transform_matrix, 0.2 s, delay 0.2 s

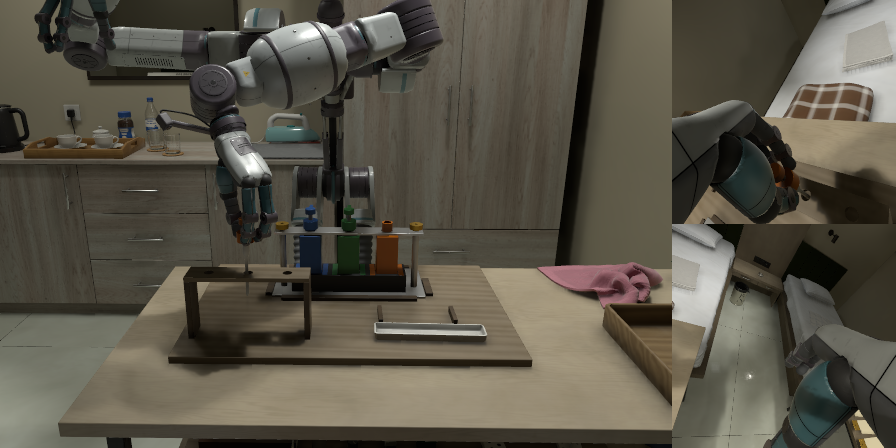R 532 -509 522, 0 0 -100, 91 -42 0, 119, tips 21 -14 152, 30 130 154, 6 130 155. L 852 -129 214, 0 0 -100, -72 -69 0, 20, tips 21 -34 153, 34 -75 154, 8 -75 154. Base. Camera 1794 46 535, -95 -2 -31, -2 100 0
right matrix: 0.418 0.908 0.002 0.532 0.908 -0.418 0.003 -0.509 0.004 0.000 -1.000 0.522; gripper: 0.119; thumb: 0.021 -0.014 0.152; index: 0.030 0.130 0.154; middle: 0.006 0.130 0.155
left matrix: 0.695 -0.719 0.004 0.852 -0.719 -0.695 -0.005 -0.129 0.006 0.001 -1.000 0.214; gripper: 0.020; thumb: 0.021 -0.034 0.153; index: 0.034 -0.075 0.154; middle: 0.008 -0.075 0.154
base: 0.000 0.000 0.000

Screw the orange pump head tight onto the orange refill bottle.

right matrix: 0.419 0.908 0.002 0.531 0.908 -0.419 0.003 -0.509 0.004 0.001 -1.000 0.522
left matrix: 0.694 -0.720 0.001 0.830 -0.720 -0.694 -0.004 -0.102 0.003 0.002 -1.000 0.323; gripper: 0.006; thumb: 0.023 -0.057 0.146; index: 0.032 -0.064 0.151; middle: 0.009 -0.064 0.149
